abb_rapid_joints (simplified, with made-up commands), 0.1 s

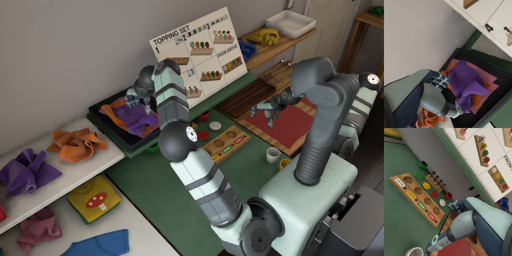R joints 158 75 42 140 73 8 -29, 400 -303 280, 0 0 -100, 100 -1 0, 81, tips 13 -11 103, 18 87 105, 3 90 106, -10 91 103. L joints 139 11 57 62 67 -25 -39, 613 128 469, 0 0 -100, -100 1 0, 55, tips 12 -5 105, 18 -73 106, 3 -73 105, -11 -74 102. Torso joints 770. Base. Camera -126 573 1165, 54 -49 -69, -68 -73 -1
T_ROB_R: MoveAbsJ [158.5,74.9,41.7,139.7,72.6,8.2,-29.2], v10, fine, tool0;
T_ROB_R: g_MoveTo 80.6;
T_ROB_R: Set_thumb [12.7,-10.6,103.2];
T_ROB_R: Set_index [17.7,87.2,104.9];
T_ROB_R: Set_middle [3.3,89.8,105.5];
T_ROB_R: Set_ring [-10.1,90.6,102.5];
T_ROB_L: MoveAbsJ [138.7,11.4,56.9,61.8,67.5,-24.5,-38.7], v10, fine, tool0;
T_ROB_L: g_MoveTo 55.5;
T_ROB_L: Set_thumb [12.0,-5.4,104.6];
T_ROB_L: Set_index [17.7,-73.4,105.6];
T_ROB_L: Set_middle [3.4,-73.5,105.4];
T_ROB_L: Set_ring [-10.8,-74.0,102.0];
Set_torso [769.7];
Set_base [0.0,0.0,0.0];

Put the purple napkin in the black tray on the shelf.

T_ROB_R: MoveAbsJ [158.4,74.8,41.7,139.6,72.5,8.2,-29.2], v10, fine, tool0;
T_ROB_R: g_MoveTo 80.3;
T_ROB_R: Set_thumb [13.1,-10.1,104.0];
T_ROB_R: Set_index [17.8,88.6,105.1];
T_ROB_R: Set_middle [3.4,89.3,105.5];
T_ROB_R: Set_ring [-10.0,90.5,102.6];
T_ROB_L: MoveAbsJ [138.0,12.0,56.6,61.7,66.4,-24.5,-39.7], v30, fine, tool0;
T_ROB_L: g_MoveTo 56.0;
T_ROB_L: Set_thumb [12.1,-5.0,104.6];
T_ROB_L: Set_index [17.6,-73.7,105.6];
T_ROB_L: Set_middle [3.4,-73.7,105.4];
T_ROB_L: Set_ring [-10.8,-73.1,102.0];
